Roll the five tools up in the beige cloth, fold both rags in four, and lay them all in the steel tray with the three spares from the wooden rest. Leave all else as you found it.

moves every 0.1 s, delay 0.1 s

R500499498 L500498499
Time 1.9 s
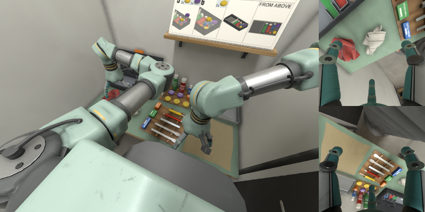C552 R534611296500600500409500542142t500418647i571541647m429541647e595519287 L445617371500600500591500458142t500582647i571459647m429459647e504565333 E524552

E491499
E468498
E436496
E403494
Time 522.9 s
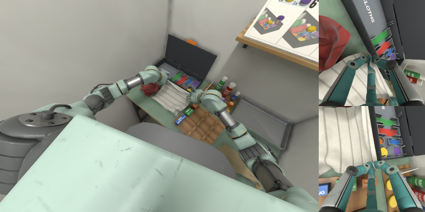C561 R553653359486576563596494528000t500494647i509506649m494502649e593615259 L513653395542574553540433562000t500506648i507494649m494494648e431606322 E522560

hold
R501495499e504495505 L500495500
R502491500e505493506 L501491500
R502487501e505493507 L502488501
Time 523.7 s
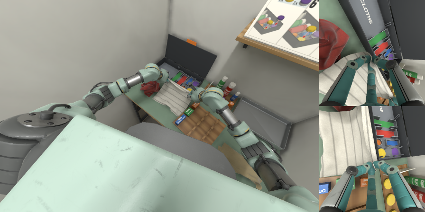C561 R554649359486576563596494528000t500494647i509506649m494502649e595613260 L514649395542574553540433562000t500506648i507494649m494494648e431605323 E522560

R503487501 L502486501
R503486500 L502487501
R502486500 L502486502
R502486500 L502486502
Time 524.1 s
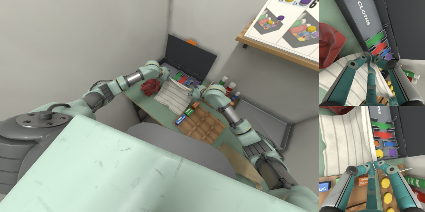C561 R555645360486576563596494528000t500494647i509506649m494502649e596611262 L515645396542574553540433562000t500506648i507494649m494494648e432603325 E522560

R502487501 L501486501
R502490500 L501490500
hold
hold
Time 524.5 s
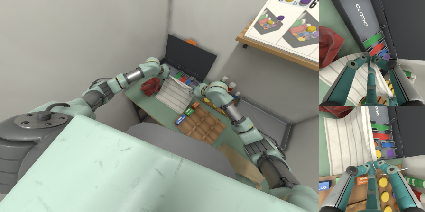C561 R555641361486576563596494528000t500494647i509506649m494502649e597610263 L515641397542574553540433562000t500506648i507494649m494494648e432601326 E522560

hold
hold
hold
hold
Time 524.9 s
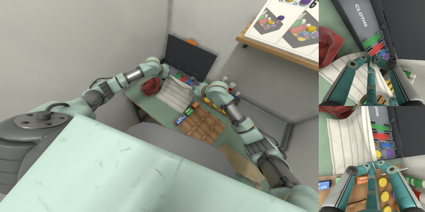C561 R555641361486576563596494528000t500494647i509506649m494502649e597610263 L515641397542574553540433562000t500506648i507494649m494494648e432601326 E522560

hold
R503505501 L500505499
R505512503 L499512499
R505517504 L499517499e507508495
R505518503 L499518500e507508495
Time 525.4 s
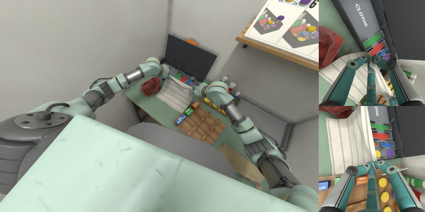C561 R556643362486576563596494528000t500494647i509506649m494502649e596610263 L515643397542574553540433562000t500506648i507494649m494494648e432602325 E522560

R504517501 L499517500e507507496
R503516500 L499516499e506506497
R502514499 L499514499e505505498
R501512498 L499511498e505504498
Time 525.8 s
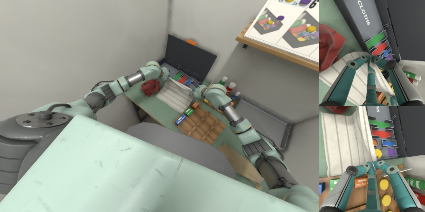C561 R557648363486576563596494528000t500494647i509506649m494502649e595611262 L515648397542574553540433562000t500506648i507494649m494494648e433604324 E522560

R499509496499500498500 L497509497e502504498
R497508494498501496500 L495508494e499503497
R493506490498501495500 L492507491e494504495
R490505487498501495500 L489506488500501501500e491504494
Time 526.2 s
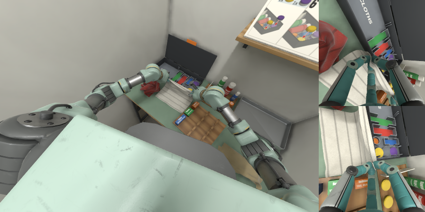C561 R557652362487577562596493528000t500494648i509506649m494502649e594612262 L515652397542574553540433562000t500506648i507494649m494494648e433605323 E522560

R488505485498502495500 L487505486
R488505484498502495500 L487504485
R488505484498502494500 L487505485
R489505485497501494500 L488505486
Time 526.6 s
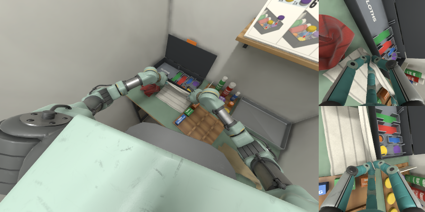C561 R553654359492579561596489527000t500494648i509506649m494502649e591615261 L511654393542574552541433562000t500506648i507494649m494494648e429607321 E522560

R489505485497501494500 L488505487500501500500
R490504485497501495500 L488505487
R491504485498502495500 L489505487
R491504486498502494500 L489506487
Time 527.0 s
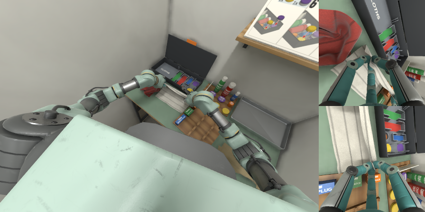C561 R550656354498581559595484526000t500494648i509506649m494502649e588617260 L508656389542574552542433561000t500506648i507494649m494494648e425608318 E522560

R491505486498502494500e490504500 L489506488
R492505487498502494500 L490506488
R493505488498501494500 L490506489500501501500
R493506488498501495500 L491507489
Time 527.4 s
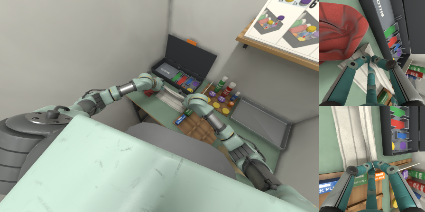C561 R547658351504582557594478525000t500494648i509506649m494502649e585619260 L505658385543574552542433561000t500506648i507494649m494494648e421609315 E522560

R493507489497501495500 L491509490
R494507489497502495500 L491509491
R494508490497502494500 L491510491
R494508490498502494500 L492510492501500501500
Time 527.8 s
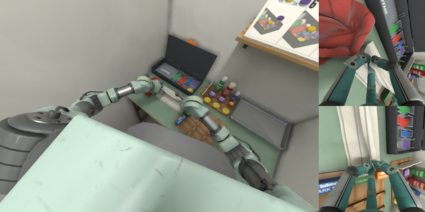C561 R545660348509583555593474525000t500494648i509506649m494502649e581621259 L502661382543574551542433561000t500506648i507494649m493494648e418609313 E522560

R495508491498502494500 L493509492
R496507492498502494500 L493509493501501501500
R496507493498501494500 L494509494
R497507493498501494500 L494509495
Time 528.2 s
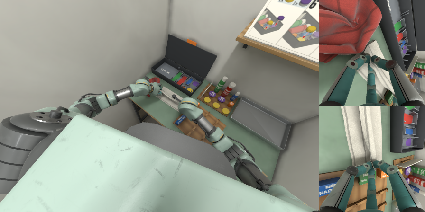C561 R543663345515584553592469524000t500494648i509505649m494502649e577622259 L501664379543574552543433561000t500506648i507494649m494494648e417610311 E522560

R497507494497501494500 L495509495
R497507494497502495500 L495509495
R497506495498502495500 L495508496
R498506495498502495500 L496508496500501500500
